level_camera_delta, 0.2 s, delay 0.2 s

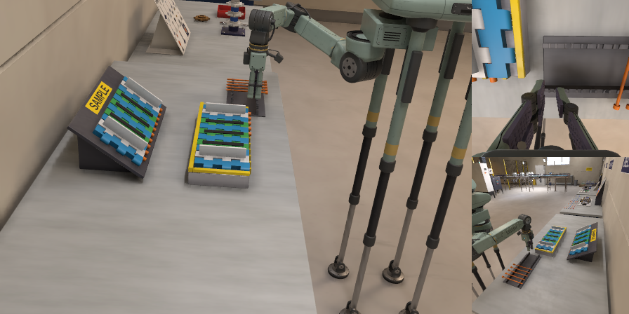R 114 683 1778, 0 100 -1, 0 1 100, 18. Base. Camera 769, 3 47 88, 100 -7 0

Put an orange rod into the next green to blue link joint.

R491502612501500500500 B500500500
